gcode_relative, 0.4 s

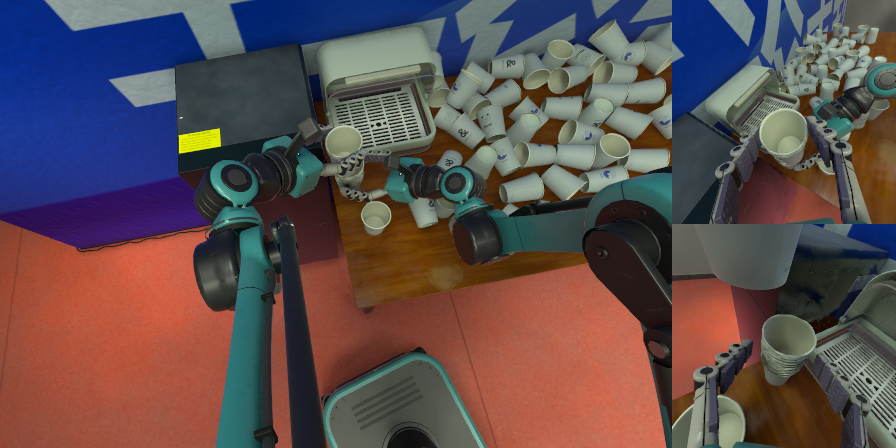R 723 -145 104, 68 50 -53, 59 -81 0, 89. L 702 -103 286, 33 -76 -56, -92 -40 0, 65. Camera 389 30 813, 32 -11 -94, -43 -90 -4

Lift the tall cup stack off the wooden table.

T1 G91 G1 X5.7 Y4.1 Z-8.6 A-0.2 B-0.3 C-0.3 S88.7
T2 G91 G1 X0.0 Y0.1 Z0.0 A0.0 B0.0 C0.0 S64.8
